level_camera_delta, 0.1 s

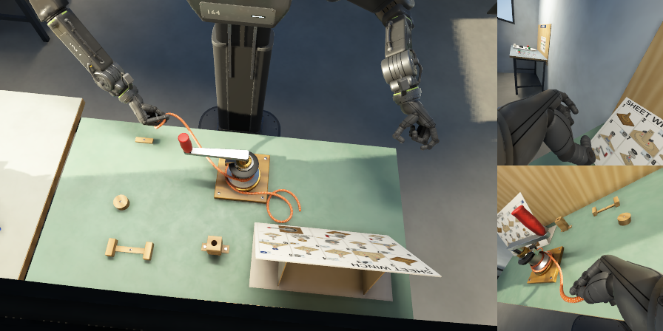R -223 922 580, 91 39 10, -10 47 -88, 0, tips 12 42 102, 19 36 103, 5 40 104, -8 36 47, -18 35 43. L 440 737 390, -28 57 -77, -94 0 34, 26, tips 13 -13 90, 14 -66 91, 6 -37 62, -9 -34 55, -19 -34 49. Camera 1819, 4 91 41, 100 -4 0

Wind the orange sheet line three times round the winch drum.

R565490538512490494500t505527483i495487493m498485490r500500500l500499500 L500500500500500500501t500500501m500500500r500500499l500500499
